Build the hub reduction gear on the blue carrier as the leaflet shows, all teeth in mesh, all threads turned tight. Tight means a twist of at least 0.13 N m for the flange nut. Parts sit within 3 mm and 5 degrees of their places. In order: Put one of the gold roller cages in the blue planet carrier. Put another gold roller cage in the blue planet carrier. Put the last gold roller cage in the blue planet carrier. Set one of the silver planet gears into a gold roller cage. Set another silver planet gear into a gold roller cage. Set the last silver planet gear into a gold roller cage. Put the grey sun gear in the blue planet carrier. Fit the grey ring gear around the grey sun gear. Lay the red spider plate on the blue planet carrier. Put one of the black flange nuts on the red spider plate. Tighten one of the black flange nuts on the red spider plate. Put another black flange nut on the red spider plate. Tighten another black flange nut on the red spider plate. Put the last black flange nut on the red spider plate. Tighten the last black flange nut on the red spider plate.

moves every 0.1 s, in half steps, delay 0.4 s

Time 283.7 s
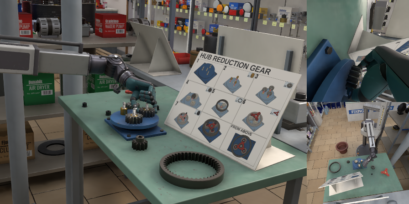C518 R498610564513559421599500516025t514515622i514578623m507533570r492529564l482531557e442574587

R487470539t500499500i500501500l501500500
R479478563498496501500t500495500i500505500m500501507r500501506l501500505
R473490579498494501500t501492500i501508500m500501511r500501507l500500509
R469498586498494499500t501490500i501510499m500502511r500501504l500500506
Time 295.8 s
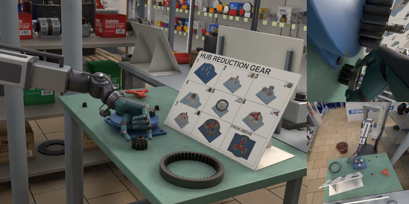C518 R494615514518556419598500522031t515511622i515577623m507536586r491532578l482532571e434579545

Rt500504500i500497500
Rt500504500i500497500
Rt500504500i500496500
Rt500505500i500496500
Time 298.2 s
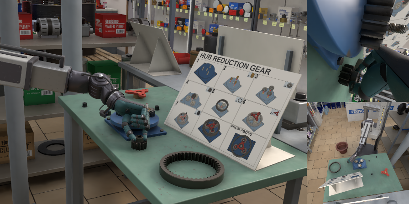C518 R494615514518556419598500522004t515528622i516562622m507532574r492528568l483531559e434579545

R501448502500494500500
R497432505500490500500
R494420521500486500500
R493418540500482500500
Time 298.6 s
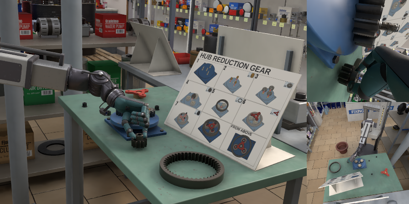C518 R494612514518556419598500522004t517528622i516562622m507532571r492529565l483531557e434577545

R490438564500480500500
R487464583500480500500
R486482594500480500500t504523491
R486496594500480500500
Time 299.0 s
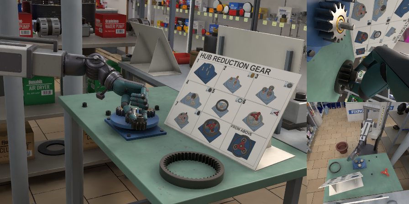C518 R493597518525556421595500531004t515529622i518563623m507532570r492529564l483531556e431566545

R486502587500482500500
R490504578500484500500
R492508565500486500500
R492514550502490499500
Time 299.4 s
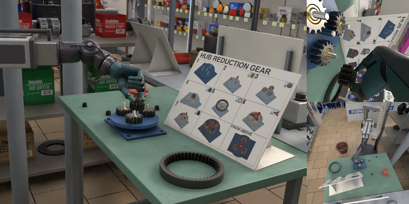C518 R491590537537556426589500545004t516529622i518563623m507532570r492529564l483531556e424558554

R494518531502494501500
R498520515501496502500
R501512504
R502504499502498499500
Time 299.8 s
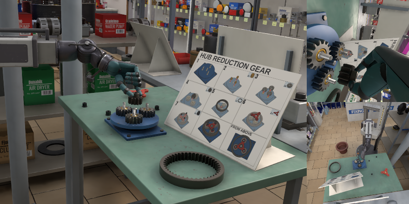C518 R488591554545555430584500555004t517529622i518563623m507532570r492529564l483531556e420559564

hold
hold
R501498498500502500500
R503502495502512501500
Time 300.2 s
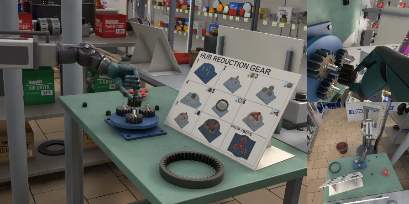C518 R488594557547556431582500557004t517529622i518563623m507532570r492529564l483531556e419562567

R504504493505520503500
R505506494504518501500
R503508497t504523491
R501510498
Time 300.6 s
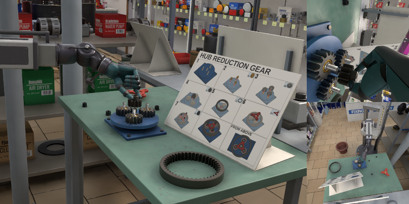C518 R488594557546556431583500556004t517529622i518563623m507532570r492529564l483531556e419562567

R499510498
R499510498
R502510499t501523492
R502510499
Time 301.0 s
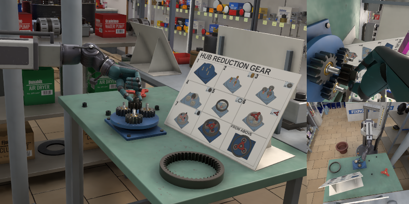C518 R488596556539558428588499547004t518528622i518563623m507532570r492529564l483531556e422562569

R499510498
R499512498
R501512498
R501510498
